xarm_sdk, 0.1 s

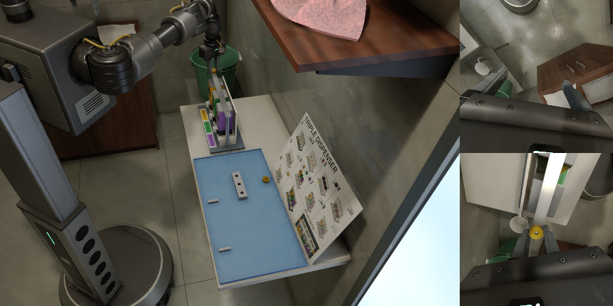R 680 -194 1053, 1 0 -100, -93 37 -1, 27. L 540 330 1261, 0 0 -100, 0 100 0, 110. Camera -493 -888 1941, 62 32 -72, 47 -88 1
right.set_servo_cartesian([680.2, -194.2, 1053.2, -179.7, 0.0, -111.6])
right.set_gripper_position(207)
left.set_servo_cartesian([539.7, 329.9, 1260.7, -180.0, 0.0, -180.0])
left.set_gripper_position(850)

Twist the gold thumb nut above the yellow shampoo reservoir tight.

right.set_servo_cartesian([680.4, -194.0, 1053.1, -179.7, 0.0, -119.1])
right.set_gripper_position(116)
left.set_servo_cartesian([539.8, 329.8, 1260.7, -180.0, 0.0, -179.9])
